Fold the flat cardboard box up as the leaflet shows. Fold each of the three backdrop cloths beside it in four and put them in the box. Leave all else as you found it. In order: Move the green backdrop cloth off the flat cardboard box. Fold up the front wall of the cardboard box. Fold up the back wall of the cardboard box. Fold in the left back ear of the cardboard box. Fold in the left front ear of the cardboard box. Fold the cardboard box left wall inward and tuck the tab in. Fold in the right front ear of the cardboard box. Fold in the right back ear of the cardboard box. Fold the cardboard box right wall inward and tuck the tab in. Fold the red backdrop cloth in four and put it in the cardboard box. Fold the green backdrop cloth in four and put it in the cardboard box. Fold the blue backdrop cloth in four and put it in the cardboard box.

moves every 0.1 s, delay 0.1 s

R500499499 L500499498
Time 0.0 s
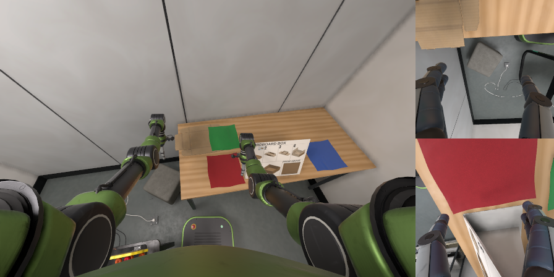C556 R559732349500600500499500600126t500425646i512574647m488574647e557644286 L424713371500600500501500400126t500575645i512426647m488426647e435626308

R498497500502501501500 L501500500502499500500
R494494501505503501500 L503503503506498500500
R489490502510505502500 L505506507510495500500
R483486503514507503500 L507510512515493501500
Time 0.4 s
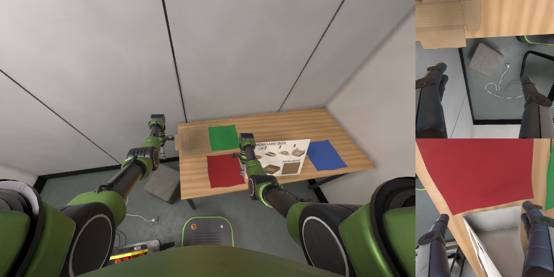C556 R558731350499600504502496600126t500425646i512574647m488574647e556646282 L425714372500600505503505400126t500575645i512426647m488426647e436628306

R480482503517509504500 L508511512517489501500
R478480504518511505500 L509509510516486501500
R479478506517512505500 L509506506514484499500
R479476507515514506500 L509504502511482497500
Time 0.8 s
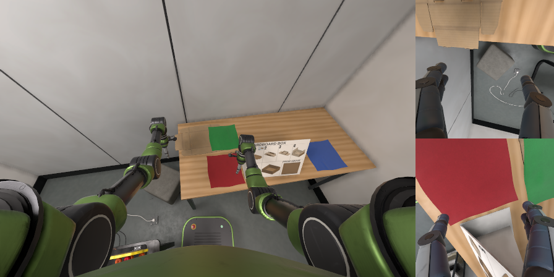C556 R551725352496597523513477596126t500425646i512574647m488574647e555651271 L428717377497598521516522404126t500575645i512426647m488426647e437635299

R482475508512515507500 L508503499510482495500
R485474509508516508500 L506502497509482493500
R489474509505516509500 L505501496508483492500
R491474509504516510500 L505501495508484492500
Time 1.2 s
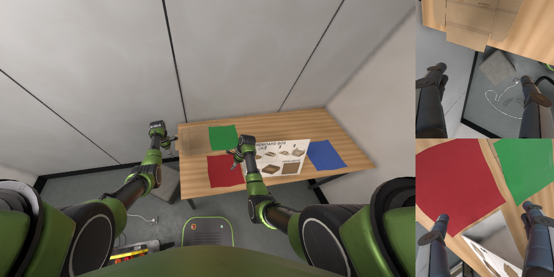C556 R546718355494594534529469590126t500425646i512574647m488574647e555652266 L430718377497595530534529411126t500575645i512426647m488426647e437639294

R493476508503516511500 L505500495508484492500
R494477508503516511500 L505501494509484492500
R495478507503516511500 L504500494509484492500
R495479507503516511500 L505500493508483493500
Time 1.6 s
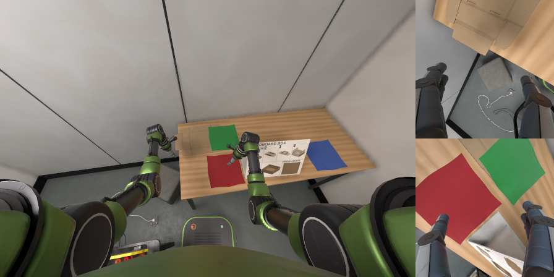C556 R543709359490591539551471581126t500425646i512574647m488574647e556653264 L432719376500592539554533423126t500575645i512426647m488426647e437645284

R495479506504517511500 L505500493507483494500
R496479506504517511500 L506500493507481495500
R496479506504517510500 L506500493505480496500
R497479506504518510500 L507499493503479498500
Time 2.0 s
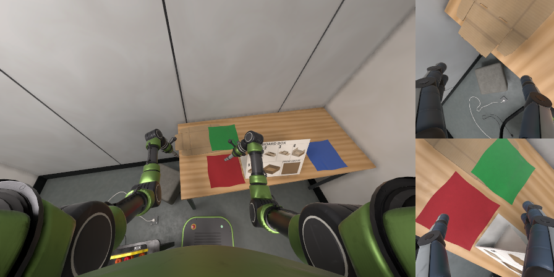C556 R542702361487588545568475569126t500425646i512574647m488574647e556653262 L433719374496589545571534438126t500575645i512426647m488426647e438649276

R496479505504518509500 L508499492501478498500
R497479505503519509500 L509499490499478496500
R497479505502520508500 L508498489497478494500
R497479505501521508500 L507498488496479493500
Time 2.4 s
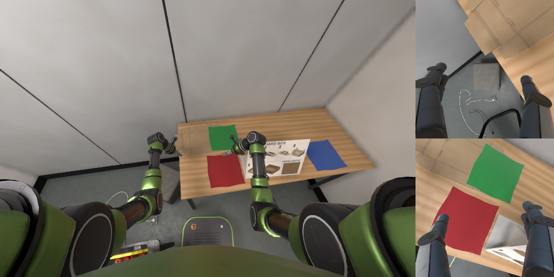C556 R541697363488586550582480554126t500425646i512574647m488574647e556654259 L435719372489589544583532455126t500575645i512426647m488426647e440650271

R498478505500521507500 L508497487496479491500
R499478504499521507500 L508498486496480490500
R501478504497521507500 L508497485496480489500
R503478504496521508500 L507497484496480489500
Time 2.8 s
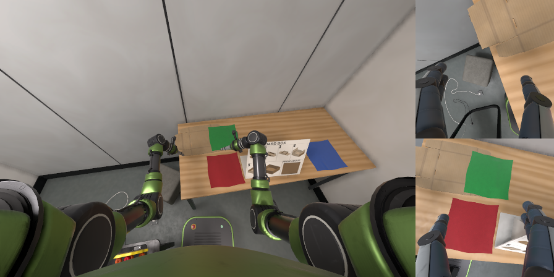C556 R540689365494586551595488530126t500425646i512574647m488574647e556654257 L438718368489593536595520477126t500575645i512426647m488426647e441652267

R505477505495520508500 L507497483497480488500
R507478505494520509500 L507497483498480488500
R508478505493519510500 L507497482498480488500
R509479505493519511500 L507496483498480489500
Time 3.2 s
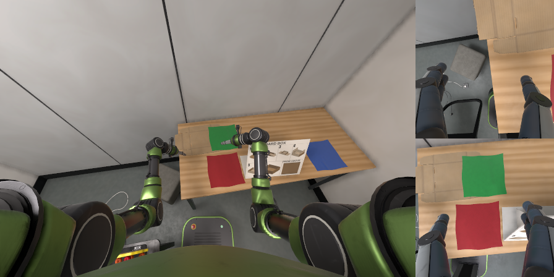C556 R542682367497589546600499509126t500425646i512574647m488574647e556654259 L440718362494595531600507499126t500575645i512426647m488426647e441654260

R509480504493518511500 L508497482499480490500
R510481504494518511500 L508497482499479491500
R510482504494518510500 L508497482499479493500
R510483503494519510500 L508497482499478495500
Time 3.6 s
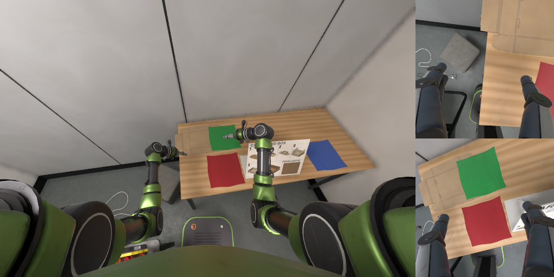C556 R545676369495591540599511488126t500425646i512574647m488574647e557653262 L443717357497596528597497522126t500575645i512426647m488426647e442655252

R510486503494519509500 L508497482499478496500
R509488502494519507500 L508497482498477497500
R509490502494520506500 L507497483498477498500
R508492501494520504500 L507497483497478498500
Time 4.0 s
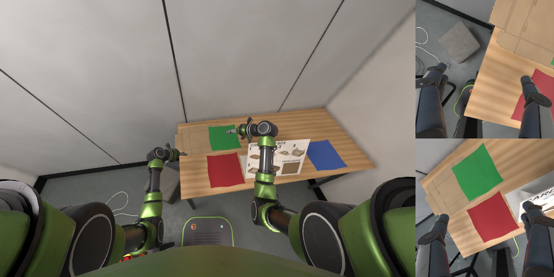C556 R548673370494593535593518469126t500425646i512574647m488574647e558653264 L445716352494597525590494543126t500575645i512426647m488426647e444656246

R508493501493520503500 L507498484496478498500
R507494500493520503500 L507497484496478497500
R507495499493520502500 L507497484496478497500
R507496498492520502500 L506497484496478496500
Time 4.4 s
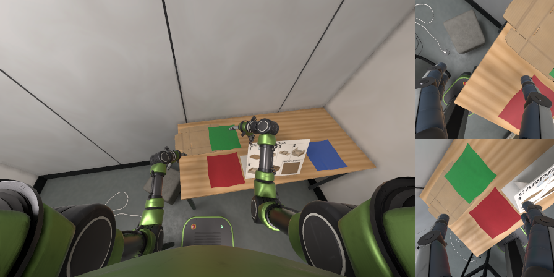C556 R551671370498596529583518447126t500425646i512574647m488574647e558653265 L447716347491598519576495564126t500575645i512426647m488426647e445656240

R507496498492519502500 L506497484495478496500
R507496498491519502500 L506498484495479496500
R507496498491519502500 L506497484495479495500
R507497497490519502500 L505498484494479495500
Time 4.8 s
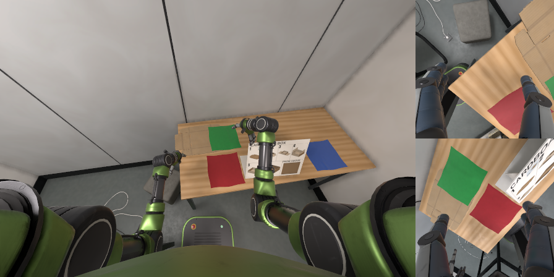C556 R553670370501598518567513427126t500425646i512574647m488574647e557652268 L449715341492599510556496583126t500575645i512426647m488426647e445656234

R507497496489519502500 L505497485494478494500
R506498496488519502500 L505497485494478494500
R506498496489517502500 L504498485495481495500
R505499497491514502500 L503498488496484496500
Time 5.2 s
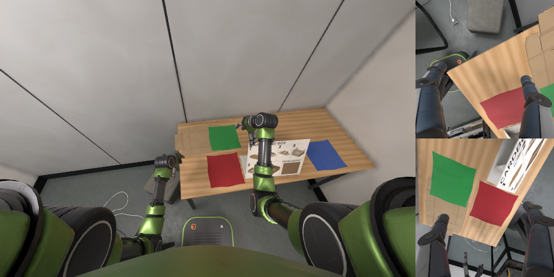C556 R555669368501600506550504414126t500425646i512574647m488574647e557651272 L451714336497600503534498594126t500575645i512426647m488426647e444655232

R503499497494510501500 L502499491497489497500
hold
hold
hold
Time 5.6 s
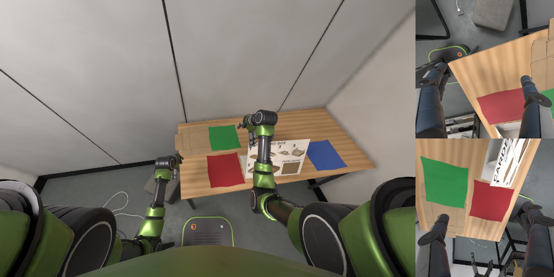C556 R556669368500600500543500410126t500425646i512574647m488574647e557650274 L451714334500600500525500597126t500575645i512426647m488426647e444655231

L500499499
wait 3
R501499498 L500499499
L500499498
hold
R500499498
hold
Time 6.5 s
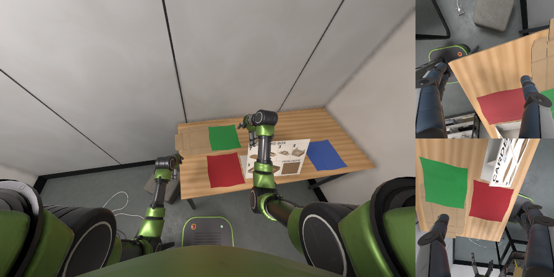C556 R556669368500600500543500410126t500425646i512574647m488574647e558650274 L452714334500600500525500597126t500575645i512426647m488426647e444655231

hold
hold
B501496501
B505486505
B510473511
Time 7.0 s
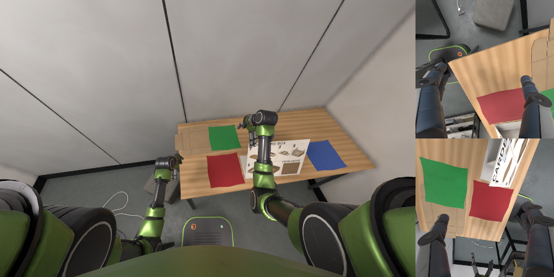C556 R557668368501600500543500410126t500425646i512574647m488574647e560650274 L453714334500600500525500597126t500575645i512426647m488426647e446655231

B515462516
B518452519
B520445521
B521442522
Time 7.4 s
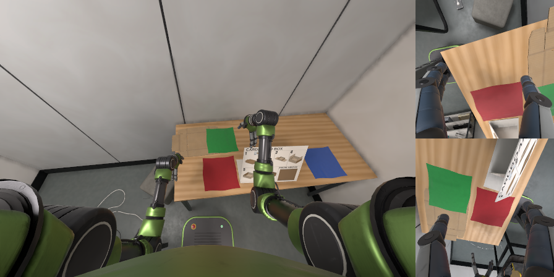C556 R557669368500600500543500410126t500425646i512574647m488574647e558650274 L452714334500600500525500597126t500575645i512426647m488426647e445655231

B522444522
B520448521
B517456518
B512466514
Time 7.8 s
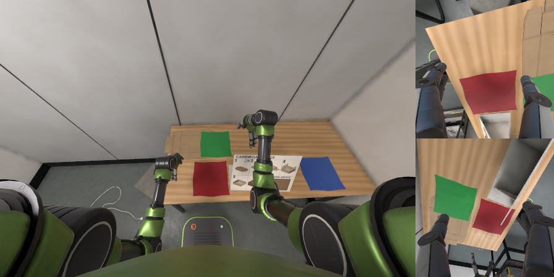C556 R556669367500600500543500410126t500425646i512574647m488574647e556650273 L451714334499600500525501597126t500575645i512426647m488426647e442655230

B508478509
B503490504
hold
hold
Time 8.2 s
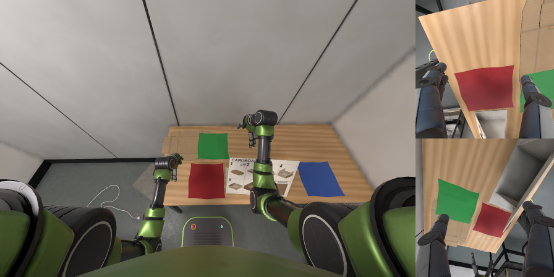C556 R555669367500600500543500410126t500425646i512574647m488574647e556650273 L450714333499600500525500597126t500575645i512426647m488426647e443655230

hold
hold
hold
hold
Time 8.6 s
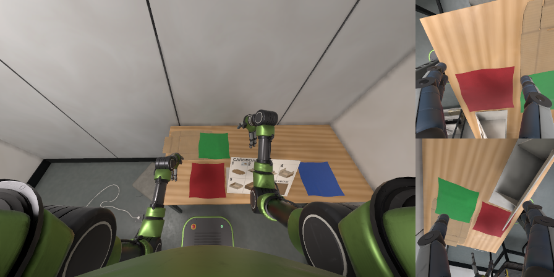C556 R557669368500600500543500410126t500425646i512574647m488574647e558650274 L452714334500600500525500597126t500575645i512426647m488426647e445655231

hold
hold
hold
hold
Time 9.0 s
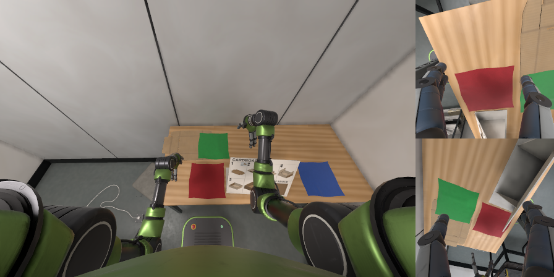C556 R556669367500600500543500410126t500425646i512574647m488574647e557650273 L452714334500600500525500597126t500575645i512426647m488426647e444655231

hold
hold
hold
B503500500
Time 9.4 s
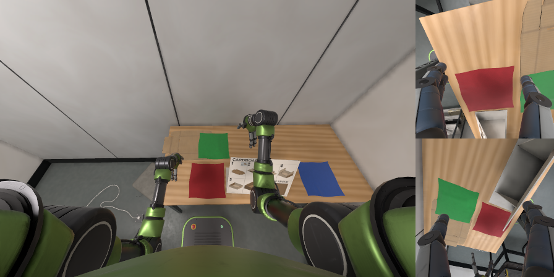C556 R556669368500600500543500410126t500425646i512574647m488574647e557650274 L452714334500600500525500597126t500575645i512426647m488426647e444655231

B511501500
B523502500
B534503500
B543504499
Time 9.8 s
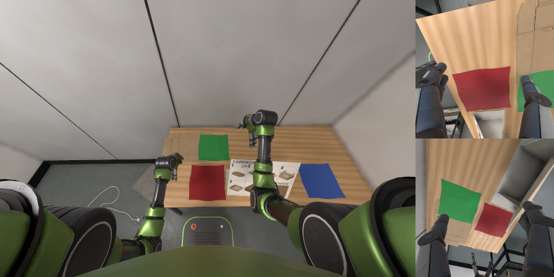C555 R556668369500600501543501410126t500425646i512574647m488574647e557650277 L451713336500600500525500597126t500575645i512426647m488426647e444655234

B548504499
B550504500
B547504500
B542503499
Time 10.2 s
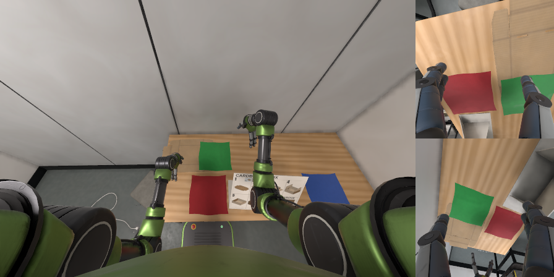C556 R556669367500600500543500410126t500425646i512574647m488574647e558650272 L452714333500600499525501597126t500575645i512426647m488426647e444655229

B533503499
B522502500
B510501500
hold
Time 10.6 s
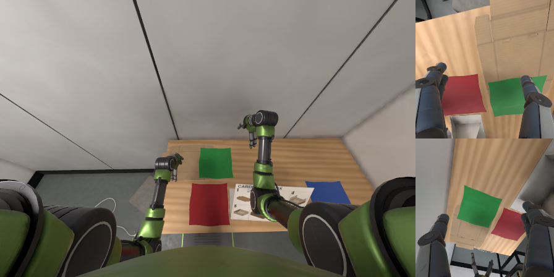C556 R557669366500600500543500410126t500425646i512574647m488574647e558650271 L452714332500600500525501597126t500575645i512426647m488426647e444655228

hold
hold
hold
hold
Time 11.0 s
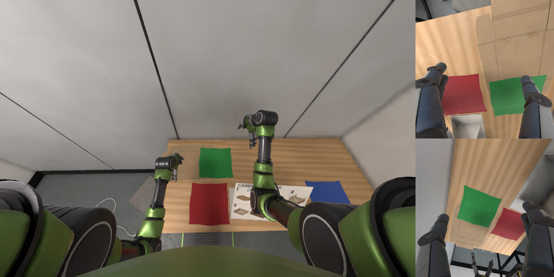C556 R556669368500600500543500410126t500425646i512574647m488574647e557650275 L451714335500600500525500597126t500575645i512426647m488426647e444655232

hold
hold
hold
hold
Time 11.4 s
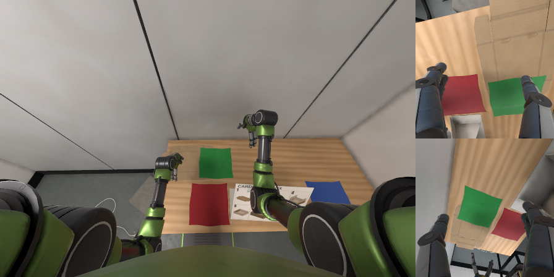C556 R556669367500600500543500410126t500425646i512574647m488574647e558650273 L452714334500600500525500597126t500575645i512426647m488426647e444655230

hold
hold
hold
R497508499
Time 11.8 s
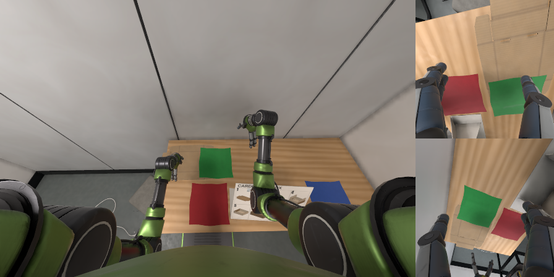C556 R556669368500600500543500410126t500425646i512574647m488574647e557650274 L452714334500600500525500597126t500575645i512426647m488426647e444655231

R494518498
R490532497500501500500
R486542498500502500500
R484549498
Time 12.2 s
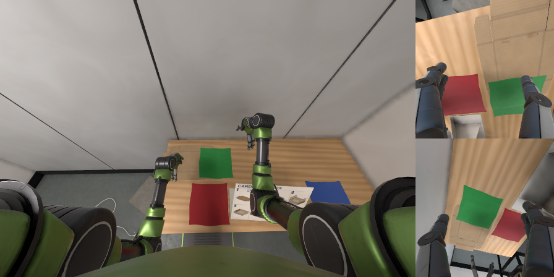C556 R554677367500600500542500409126t500425646i512574647m488574647e557651270 L452714334500600500525500597126t500575645i512426647m488426647e444655231

R484552498500502500500
R485553498
R485554498500502500500
R485554498
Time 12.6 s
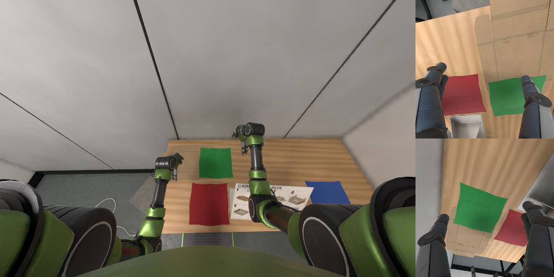C556 R549695367500600499540499408126t500425646i512574647m488574647e555653266 L452714334500600500525500597126t500575645i512426647m488426647e444655231

R486554498
R487555498500501500500
R488555498500502500500
R489555498
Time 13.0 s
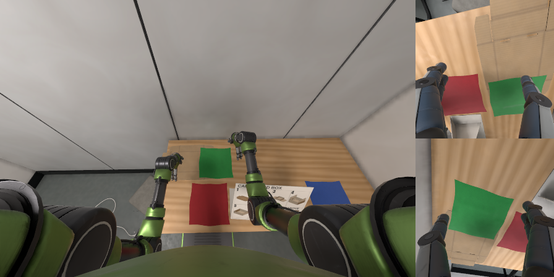C556 R544712367500600498539498408126t500425646i512574647m488574647e554653265 L452714334500600500525500597126t500575645i512426647m488426647e444655231

R489555498501502500500
R490555497
R490554497501502500500
R490554498
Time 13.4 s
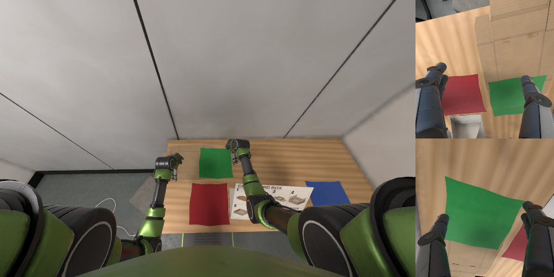C556 R541731367500600499537499407126t500425646i512574647m488574647e553652268 L452714334500600500525500597126t500575645i512426647m488426647e444655231

R491553498
R493546498501501500500
R495536498
R497522498501501500500
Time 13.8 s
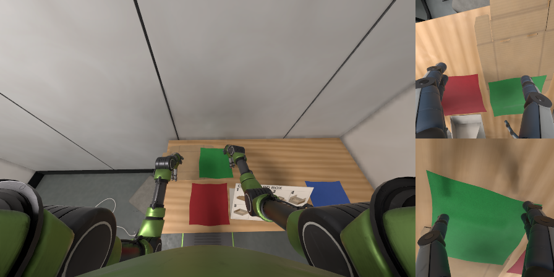C556 R538746367500600499536499407126t500425646i512574647m488574647e552650274 L452714334500600500525500597126t500575645i512426647m488426647e444655231

hold
hold
hold
hold
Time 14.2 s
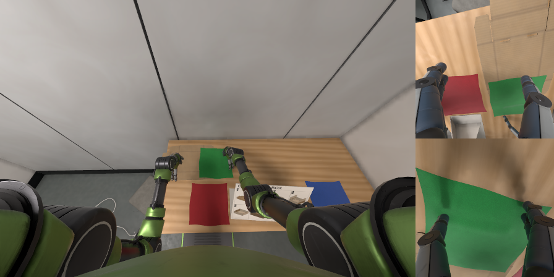C556 R538749366500600499535499406126t500425646i512574647m488574647e552649276 L452714334500600500525500597126t500575645i512426647m488426647e444655231

hold
R500501499
R500502499
R500503499
R500503499
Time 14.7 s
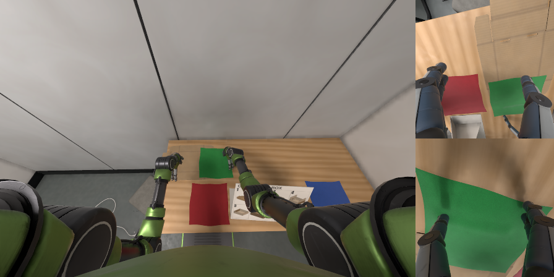C556 R538750366500600499535499406126t500425646i512574647m488574647e551649276 L452714334500600500525500597126t500575645i512426647m488426647e444655231

R500504499
R500504499
R500504499
R499503500
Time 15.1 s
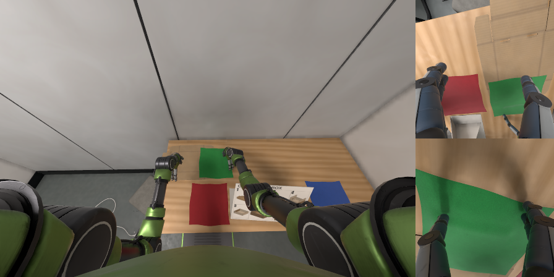C556 R538751366500600499535499406126t500425646i512574647m488574647e551649278 L452714334500600500525500597126t500575645i512426647m488426647e444655231

R499503500
R500503499499500500500
R500503499
R500504499
